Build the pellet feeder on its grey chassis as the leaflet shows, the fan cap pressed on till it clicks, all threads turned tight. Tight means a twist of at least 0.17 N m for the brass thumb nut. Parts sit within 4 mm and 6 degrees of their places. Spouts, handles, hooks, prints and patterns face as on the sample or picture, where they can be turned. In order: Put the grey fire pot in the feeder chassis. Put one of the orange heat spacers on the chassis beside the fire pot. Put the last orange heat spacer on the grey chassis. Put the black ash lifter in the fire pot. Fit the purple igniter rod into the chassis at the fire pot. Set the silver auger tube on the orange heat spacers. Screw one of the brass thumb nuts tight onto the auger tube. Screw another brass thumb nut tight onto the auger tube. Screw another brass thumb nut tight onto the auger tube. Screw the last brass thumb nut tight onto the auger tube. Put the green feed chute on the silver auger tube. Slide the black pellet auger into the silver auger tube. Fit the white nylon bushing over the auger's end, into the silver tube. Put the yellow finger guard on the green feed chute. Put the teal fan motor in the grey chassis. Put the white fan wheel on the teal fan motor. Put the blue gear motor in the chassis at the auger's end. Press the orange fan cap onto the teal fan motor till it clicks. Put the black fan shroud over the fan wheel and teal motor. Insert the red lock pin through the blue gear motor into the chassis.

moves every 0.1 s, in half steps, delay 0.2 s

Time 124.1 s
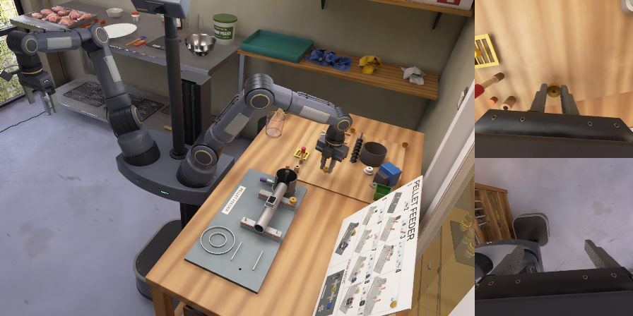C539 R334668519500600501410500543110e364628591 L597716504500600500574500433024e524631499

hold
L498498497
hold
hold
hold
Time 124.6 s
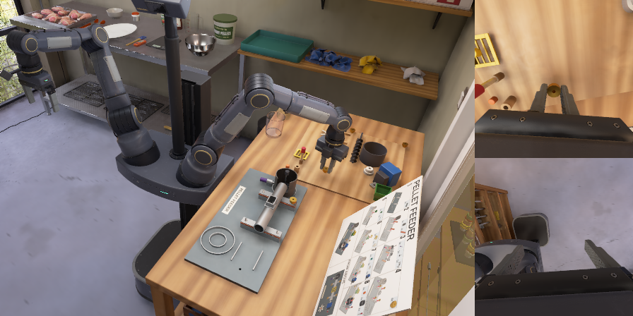C539 R334667520500600500410500543110e363628590 L597716504500600500574500433024e524631498

L497498499
L486488483500498500500
L471478461500496500500
L456466438500494500500
L445460423500492500500
L441454416500492500500
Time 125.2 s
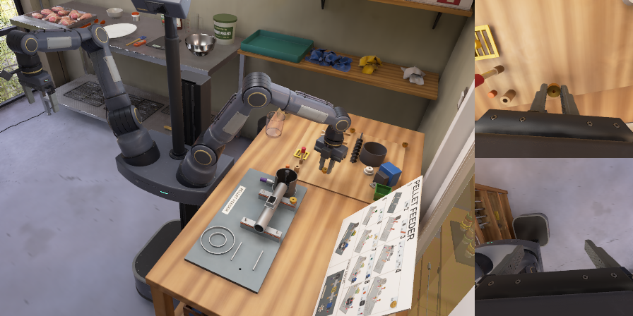C539 R334667520500600500410500543110e363628590 L594714501500600500575500434024e521629498

L438454413500490500500
L437460412498490501500
L437468412498490501500
L437478412501490502500
L435484408501490502500
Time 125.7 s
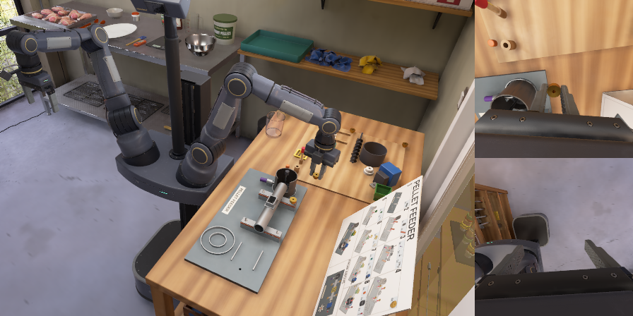C539 R334667520500600500410500543110e363628590 L580703479500600500580500440024e508623502

L434490406500490500500
L434494406498490501500
L435494408498490501500
L435494406498490501500
L435496406500490500500
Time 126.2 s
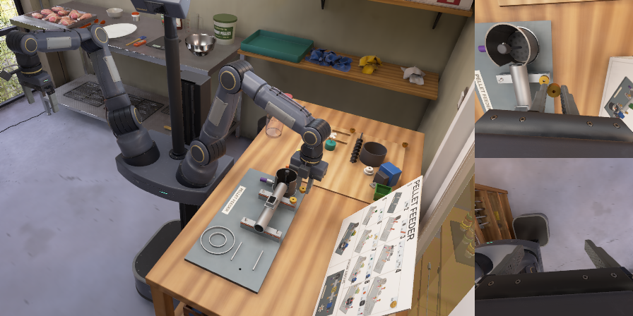C539 R334667520500600500410500543110e363628590 L563699456500600500585500447024e505622504

L435502408500490500500
L440520417500490500500
L447540426498492501500
L466550452
L484548479498498501500
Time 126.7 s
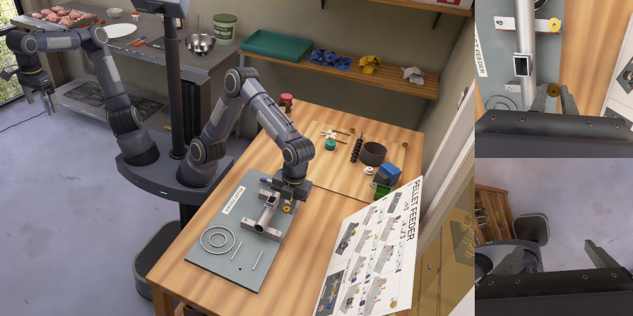C539 R334667520500600500410500543110e363628590 L547700432500600500589500454024e510624498

L496528497
L501510502
hold
hold
L499498503499486498500
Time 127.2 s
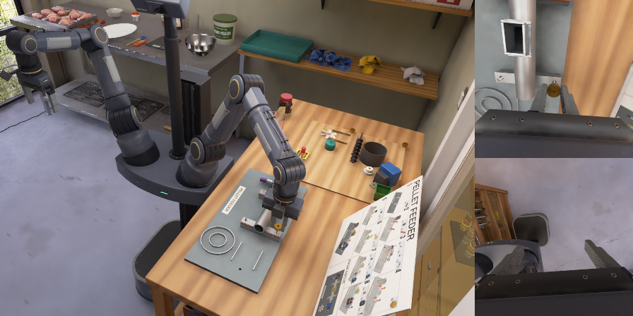C539 R334667520500600500410500543110e363628590 L542710425499600500590500456024e513627493

L499498503499472498500
L499498503500458500500
L501498502500448500500
L502500503500442500500
L502500503500444500500
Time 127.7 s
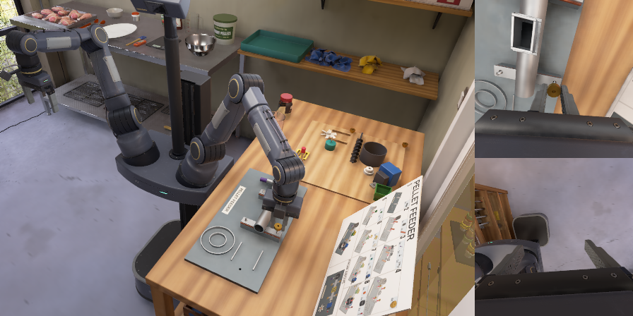C539 R334667520500600500410500543110e363628590 L542710425500600499596500473024e513626494

L501500502500454500500
L500502500499466498500e506502503
L501508502499482498500
L500514504500492500500
L499516503
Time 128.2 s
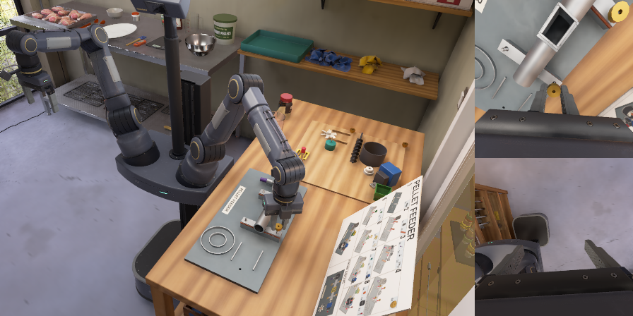C539 R334667520500600500410500543110e363628590 L542710425500600499599500515024e513626494

L499516503
hold
L501502502
hold
hold
